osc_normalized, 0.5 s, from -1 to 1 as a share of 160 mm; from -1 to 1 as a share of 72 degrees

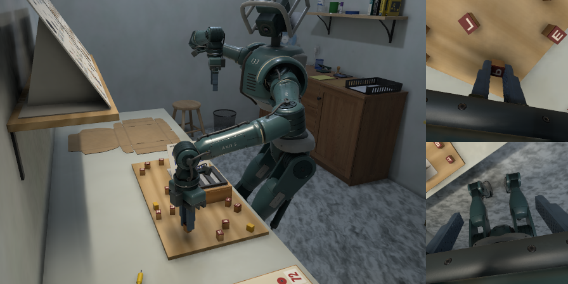R 272 -49 290, 0 0 -100, 0 -100 0, 110. L 394 611 54, 0 1 -100, -57 82 0, 19. Base. Camera 386 1398 628, -7 -92 -39, -100 7 1

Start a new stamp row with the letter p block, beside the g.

[0.000, 0.000, 0.000, 0.000, 0.000, 0.000, -1.00, -0.107, -0.728, 0.300, 0.000, 0.002, -0.633, 0.84, 0.000, 0.000, 0.000]
